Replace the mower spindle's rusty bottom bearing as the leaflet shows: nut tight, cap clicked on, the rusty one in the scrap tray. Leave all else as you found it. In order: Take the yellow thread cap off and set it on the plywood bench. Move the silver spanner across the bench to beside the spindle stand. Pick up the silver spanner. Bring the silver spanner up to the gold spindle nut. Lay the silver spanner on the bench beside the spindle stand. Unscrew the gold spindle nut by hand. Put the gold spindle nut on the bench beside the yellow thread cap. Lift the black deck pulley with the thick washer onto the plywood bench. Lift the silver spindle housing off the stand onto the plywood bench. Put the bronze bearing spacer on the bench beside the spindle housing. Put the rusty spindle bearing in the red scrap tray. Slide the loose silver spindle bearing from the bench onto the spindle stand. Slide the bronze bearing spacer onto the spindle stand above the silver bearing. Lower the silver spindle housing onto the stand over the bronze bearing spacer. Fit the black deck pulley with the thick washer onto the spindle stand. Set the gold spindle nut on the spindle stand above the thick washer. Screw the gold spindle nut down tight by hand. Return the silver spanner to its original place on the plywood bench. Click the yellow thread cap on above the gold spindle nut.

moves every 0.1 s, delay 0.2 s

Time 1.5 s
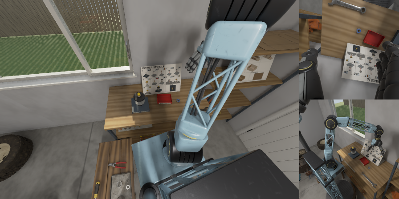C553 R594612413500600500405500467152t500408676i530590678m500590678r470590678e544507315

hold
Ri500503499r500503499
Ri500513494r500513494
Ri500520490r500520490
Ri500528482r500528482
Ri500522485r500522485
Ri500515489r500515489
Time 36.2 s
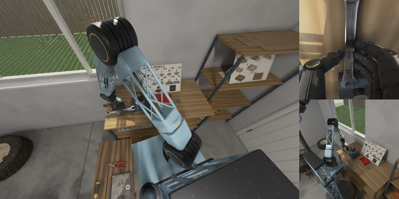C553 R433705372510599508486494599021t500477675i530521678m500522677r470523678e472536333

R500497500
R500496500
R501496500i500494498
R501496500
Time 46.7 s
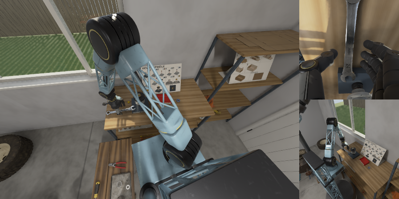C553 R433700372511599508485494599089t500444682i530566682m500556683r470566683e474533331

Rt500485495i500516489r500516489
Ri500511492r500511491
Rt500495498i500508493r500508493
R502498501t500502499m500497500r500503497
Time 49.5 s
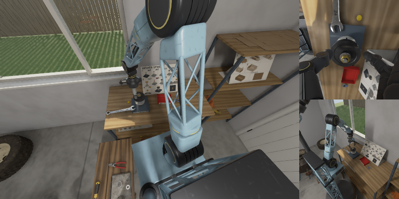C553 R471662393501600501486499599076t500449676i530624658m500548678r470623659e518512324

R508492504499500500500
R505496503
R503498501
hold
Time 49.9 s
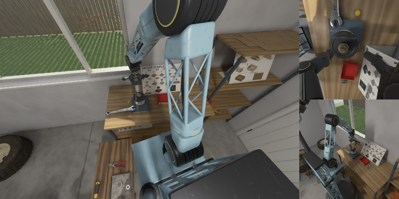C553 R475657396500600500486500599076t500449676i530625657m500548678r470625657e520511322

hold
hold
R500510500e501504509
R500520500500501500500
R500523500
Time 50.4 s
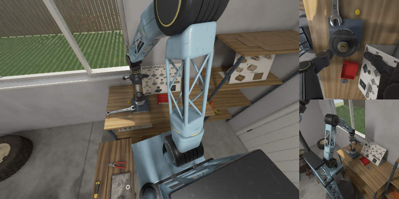C553 R476657396500600500486500599076t500449676i530625657m500548678r470625657e520511323

R500517501
R499509505500500501500
R501504510
R506500512
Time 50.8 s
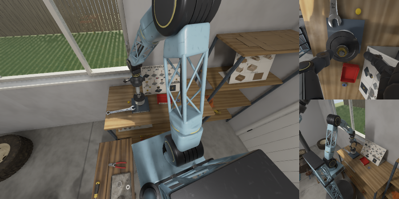C553 R476665396501600500486500599076t500449676i530625657m500548678r470625657e519513328

R512499511
R512500513
R508501517t500504500
R500501518
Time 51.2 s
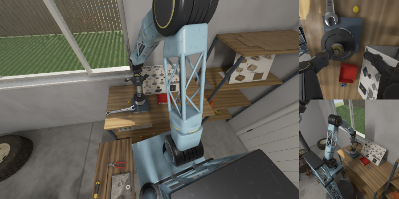C553 R478666400500600500487500599079t500446676i530625657m500548678r470625657e520514331

R492500517t500506500
R485500513
R479501507t500506500
R475501498t500505500
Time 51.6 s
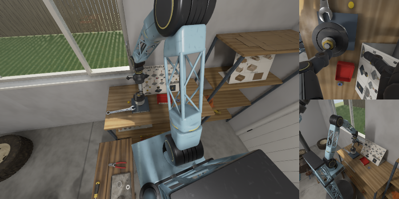C553 R479665407500600499486501599078t500447676i530625657m500548678r470625657e519517335

R478501490t500499500
R487500486
R493500483t500495500
R500500481t500493500
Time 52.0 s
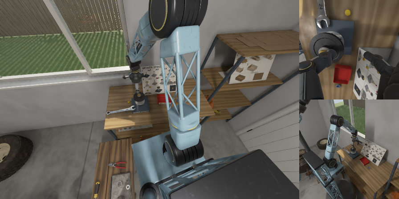C553 R471666407500600500486500599069t500456675i530625657m500548678r470625657e516517335

R507500482t500491501
R516500487t500491501
R520500493t500492501
R521501501t500495500
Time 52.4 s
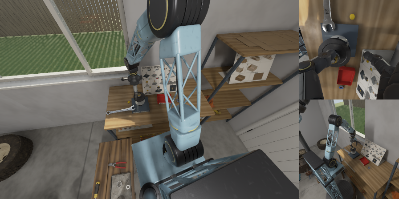C553 R470665401500600500487500599071t500454675i530625657m500548678r470625657e516516332

R518501508
R513501513t500501500
R507500516t500503500
R500500517t500504500
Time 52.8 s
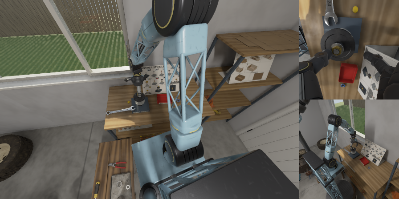C553 R478666400500600500487500599081t500444676i530625657m500548678r470625657e519514330

R493500517t500506500
R485500512t500508500
R479501507t500509500
R474501499t500509500
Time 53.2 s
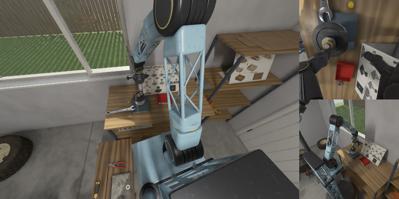C553 R479665406500600499486501599082t500443676i530625657m500548678r470625657e519516334

R470501491t500508500
R480501483
R493500482t500497500
R502500482t500495501
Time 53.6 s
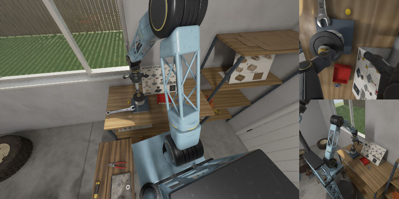C553 R471665406500600499485501599069t500456675i530625657m500548678r470625657e516517335

R508500484t500493501
R515500487t500492501
R521500493t500491500
R523501501t500494500
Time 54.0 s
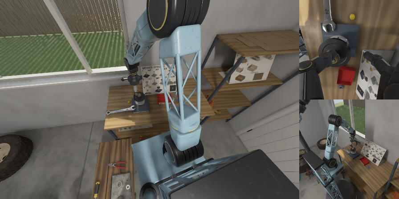C553 R471665401500600500487500599069t500456676i530625657m500548678r470625657e516515331

R519501508
R513500513
R507500516t500503500
R499500518t500504500
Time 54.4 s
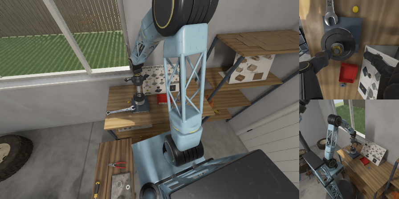C553 R478665400500600500487500599081t500444676i530625657m500548678r470625657e519514330

R492501516t500505500
R485500512t500507500
R479501506t500507500
R473501499t500509500
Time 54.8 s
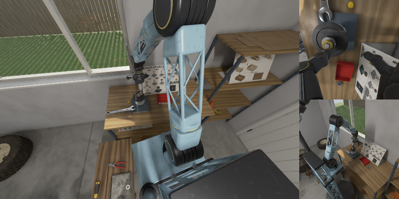C553 R479665407500600499485501599081t500444676i530625657m500548678r470625657e518517335

R468501492t500510500
R470502485t500511500
R477504479
R498501479t500496501
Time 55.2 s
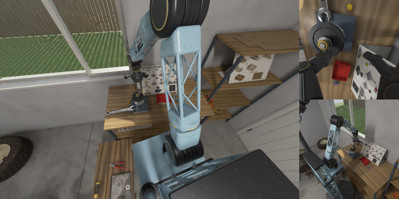C553 R474665408501600499481501598072t500453675i530625657m500548678r470625657e516518335

R511499484t500494500
R516499490t500494500
R519500494t500493500
R516501498t500495500
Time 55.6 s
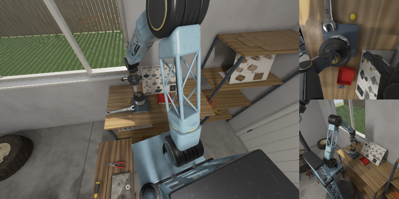C553 R471665400500600500486500599071t500454676i530625657m500548678r470625657e517515330

hold
hold
R499500499
R501500500t500502500
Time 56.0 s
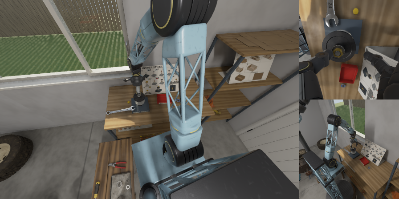C553 R476665399500600500487500599079t500446676i530625657m500548678r470625657e518514329

R506500504t500503501
R512500508
R513500514t500504501
R508500517t500506500
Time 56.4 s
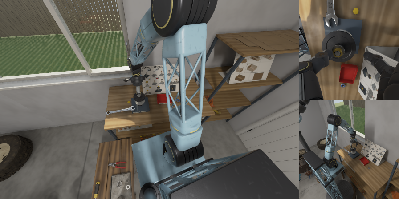C553 R477665400500600500487500599080t500445676i530625657m500548678r470625657e519514330

R499500518
R492500517t500507500
R485500513t500508500
R479501507
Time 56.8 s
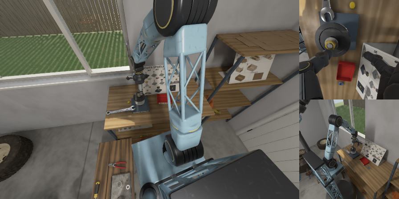C553 R479665406500600499486501599079t500446676i530625657m500548678r470625657e519516334

R475501498
R479501491t500499500
R487500486t500497500
R493500482t500494500
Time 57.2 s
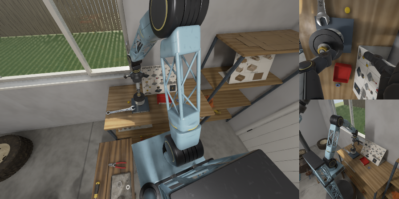C553 R473665408500600499486501599069t500456676i530625657m500548678r470625657e517517335

R500500481t500492500
R508500483t500490500
R515501488t500490500
R520501493t500491500
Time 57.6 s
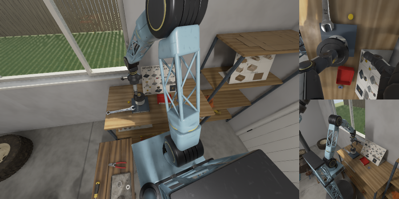C553 R470665402500600500487500599069t500456675i530625657m500548678r470625657e515516332

R521501501t500495500
R519500508
R513500513t500501500
R507500516t500502501
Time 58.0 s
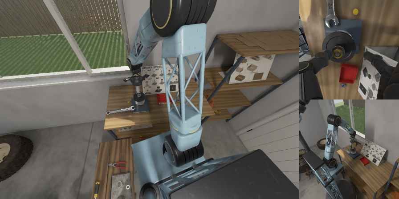C553 R477665400500600500487500599081t500444675i530625657m500548678r470625657e519514329

R499500517t500504501
R492500517t500506501e499507513
R485500512t500508500
R479501507t500510500
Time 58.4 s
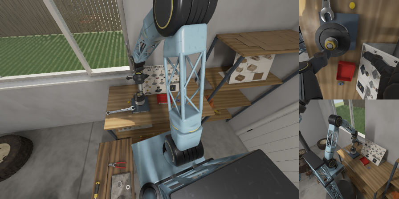C553 R479665406500600499486501599083t500442676i530625657m500548678r470625657e519516334

R473502499t500510500
R468501493t500512500
R470503487t500513500
R477504480t500508500
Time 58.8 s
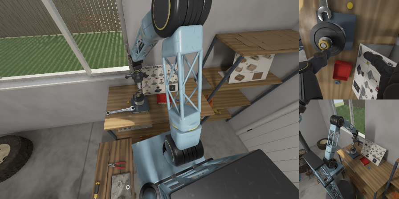C553 R475664408501600498481502598080t500445676i530625657m500548678r470625657e517517335

R494502478t500497501
R509498483t500494500
R511500485t500493500
R509499486t500493500
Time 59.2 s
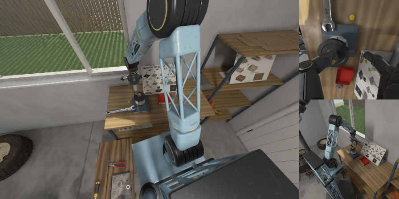C553 R470665401500600500485500599069t500456676i530625657m500548678r470625657e516515331

R508490489
R506482492t500498500
R508484488
R510492484
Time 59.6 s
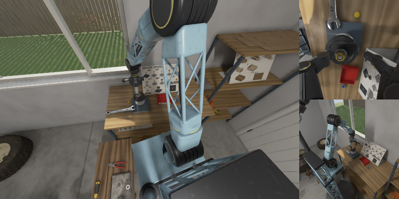C553 R473662396500600500487500599076t500449676i530625657m500548678r470625657e519512325

R508497488
hold
hold
hold
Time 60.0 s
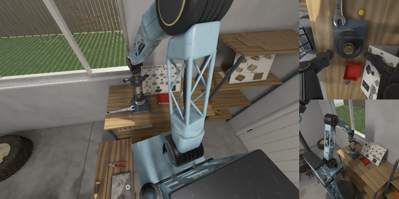C553 R476659391500600500487500599076t500449676i530625657m500548678r470625657e521510320

R500501500500503500500t500502500m500498500
R500501500500508500500t500505495m500495495
R500502500500512499500t500509490m500491490
R500502500500515499500t500511486m500490486
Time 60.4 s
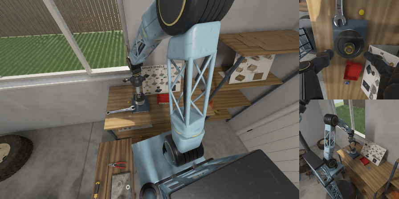C553 R476659391500600500488500599076t500449676i530625657m500548678r470625657e521510320

R500502500500517500500t500511486m500490487
R500502500500517500500t500510490m500490492
R501502500500517500500m500497496
R500503500500518500500m500498499
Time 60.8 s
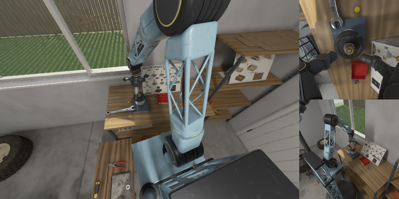C553 R477660391500600500512500599048t500463662i530625657m500534662r470625657e519510320

R500503500500518500500t500502500m500498499
R500502500500517500500t500499506i500498502m500491497r500498502
R500502500500517500500t500492507i500500499m500499500r500499500
R500502500500517500500t500498500i500500499m500500501
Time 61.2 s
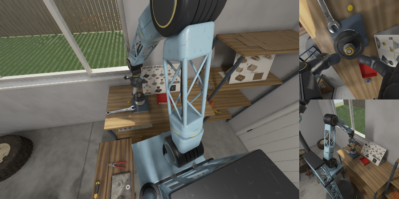C553 R476661391500600500534500594039t500468656i530625657m500531660r470625657e518510320

R500502500500515500500t500503497i500501499
R500502500500513500500t500508494i500498502m500494497r500501499
R500506500500509500500t500498499i500501500m500500499r500505496
R500510500500505500500t500499500m500501500
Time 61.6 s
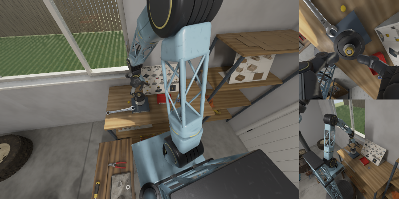C553 R477662391500600499555500583039t500466659i530624657m500528660r470620661e516511320

R501513500500502500500t500500501i500501499
R501512499r500504496
R500507499
R500502500
